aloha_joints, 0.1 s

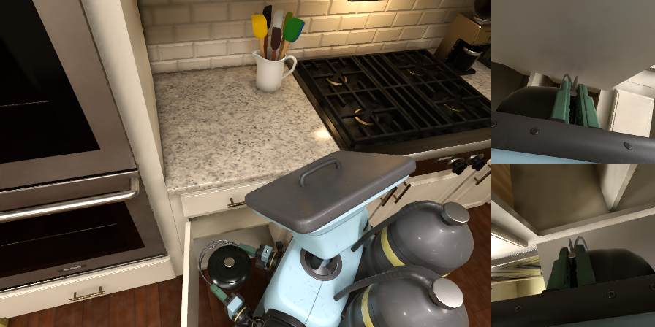R joints -45 -1 -19 117 30 16 -132, 283 -114 550, 99 10 -7, -7 0 -100, 10. L joints -30 18 -40 115 -103 -32 11, 290 75 546, 97 -21 -8, 8 0 100, 10. Torso joints 22. Camera 73 358 1678, 28 -58 -76, -87 -50 6
[-0.528, 0.323, -0.704, 2.011, -1.792, -0.566, 0.184, 0.09, -0.787, -0.022, -0.329, 2.044, 0.519, 0.278, -2.304, 0.09, 0.022]

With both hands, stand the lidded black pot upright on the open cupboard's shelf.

[-0.540, 0.321, -0.697, 2.044, -1.770, -0.557, 0.144, 0.00, -0.798, -0.024, -0.332, 2.077, 0.531, 0.266, -2.317, 0.00, 0.009]
